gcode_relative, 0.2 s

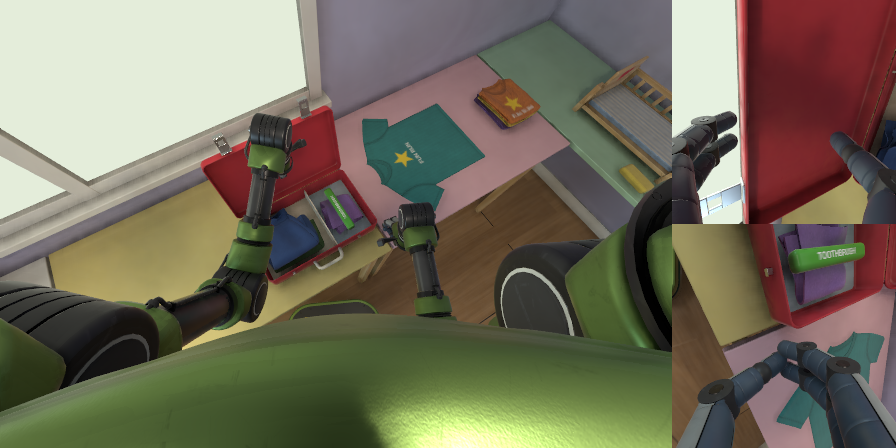R 388 -212 131, 50 15 -85, 81 24 53, 0, tips 0 -6 144, 12 3 146, -12 3 146. L 595 138 308, 65 30 -69, -63 -29 -72, 88, tips 0 53 145, 12 -52 146, -12 -52 146. Base. Head -6 69. Camera 88 -6 1001, 36 -4 -93, -10 -100 0

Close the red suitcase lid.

T2 G91 G1 X13.7 Y5.5 Z-4.1 A-0.2 B0.3 C0.0 S88.3
